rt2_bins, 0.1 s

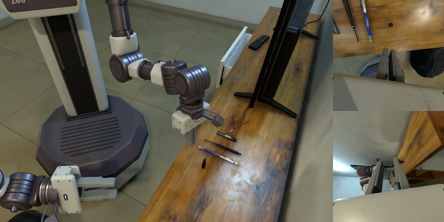R 561 102 128, 24 97 0, 33 -8 -94, 26. L 445 339 66, 15 0 -99, 44 -90 6, 6. Camera 864 140 664, -68 20 -70, 28 96 0

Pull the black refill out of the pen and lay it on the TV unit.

0 128 128 128 128 128 128 191 120 138 126 127 133 140 151
